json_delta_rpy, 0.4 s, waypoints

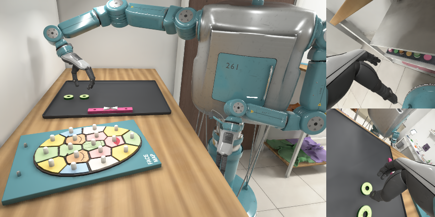R 238 -639 868, 1 0 -100, -1 100 0, 48, tips 15 16 124, 24 78 125, 7 78 125. L 267 -21 654, -14 0 -99, -99 0 14, 96, tips 15 12 123, 21 -106 124, 4 -106 125. Base. Camera 975 -53 1181, -87 -26 -42, -31 95 6

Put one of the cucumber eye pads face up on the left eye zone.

{"right": {"position": {"x": -3.8, "y": -5.6, "z": -4.1}, "rotation": {"roll": -0.4, "pitch": 0.4, "yaw": -0.6}, "index": {"index_x": 0.0, "index_y": 0.1, "index_z": 0.0}, "middle": {"middle_x": 0.0, "middle_y": 0.1, "middle_z": 0.0}}, "left": {"position": {"x": 0.0, "y": 0.1, "z": 0.0}}}
